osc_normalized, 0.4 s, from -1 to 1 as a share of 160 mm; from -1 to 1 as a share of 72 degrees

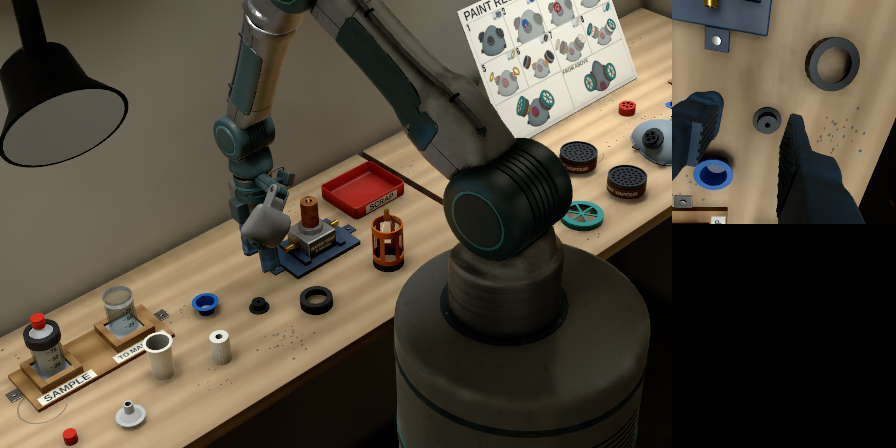R 519 52 90, -13 2 -99, -98 14 13, 48. Base. Camera -734 884 1279, 63 -49 -60, -65 -76 -6

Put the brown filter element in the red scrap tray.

[0.178, -0.561, 0.327, -0.011, -0.070, 0.000, -0.07, 0.000, 0.000, 0.000]
